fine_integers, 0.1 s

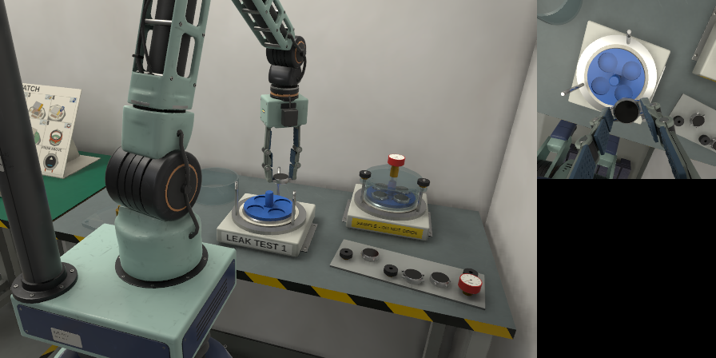R 421 -97 1038, 1 0 -100, 56 -83 0, 48. Base. Camera -475 -323 1437, 87 25 -41, 29 -96 3
42096,-9731,103770,-30050,-9126,-126,4756,0,0,0

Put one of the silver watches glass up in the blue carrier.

42212,-8909,99183,-29393,-10855,-215,4001,-13,-11,1
